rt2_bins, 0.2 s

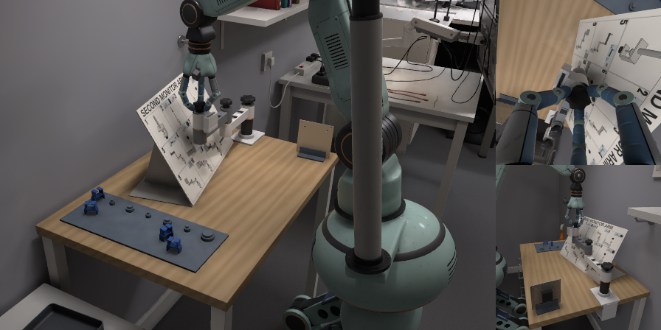R 449 -68 1025, 0 0 -100, 100 -7 0, 29, tips 0 -22 146, 20 11 146, -19 12 146. Base. Camera -214 1012 1529, 37 -79 -48, -89 -45 5

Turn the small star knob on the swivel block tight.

0 128 128 128 128 128 123 230 128 128 128 128 128 128 128 128 128 128 128 128
